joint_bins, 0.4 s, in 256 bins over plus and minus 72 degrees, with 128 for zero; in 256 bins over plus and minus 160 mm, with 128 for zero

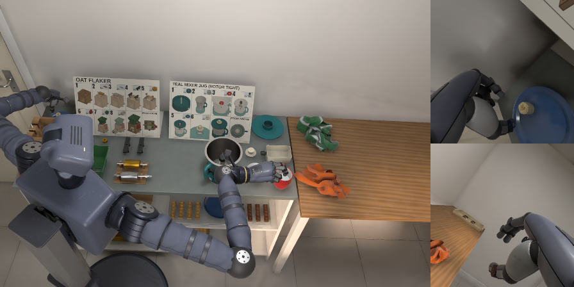R joints 50 79 -53 124 2 -92 89, 527 -507 332, 45 -54 -71, 45 -55 70, 44, tips 15 17 124, 24 76 125, 7 76 125, -10 41 66, -22 39 59. L joints 72 83 -98 77 -125 39 -140, 477 684 88, -12 23 -97, -89 -45 0, 26, tips 15 -18 124, 15 -75 126, 6 -43 74, -10 -40 66, -21 -39 60. Torso joints 791. Base. Camera -274 -640 1460, 56 28 -78, 50 -86 5

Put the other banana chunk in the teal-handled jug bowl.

128 128 128 128 128 128 128 118 128 128 128 128 128 128 128 128 128 128 128 128 128 128 128 128 125 122 125 126 124 134 68 128 128 128 128 128 128 128 128 128 128 128 128 128 128 128 128 128 128 128
